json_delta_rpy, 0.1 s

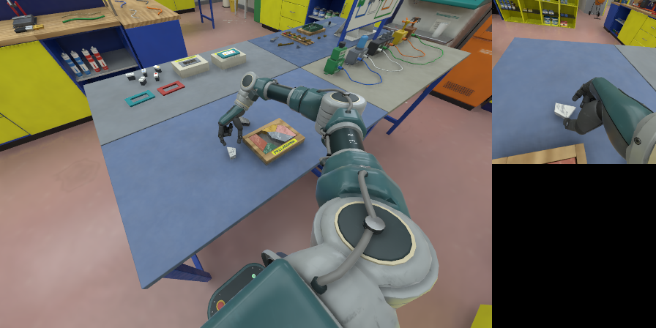R 526 -279 55, -41 20 -89, 44 90 -1, 26, tips 15 18 124, 15 75 125, 6 44 74, -10 40 66, -21 40 59. Base. Camera 113 -49 544, 48 -35 -81, -59 -81 0

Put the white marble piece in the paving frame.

{}
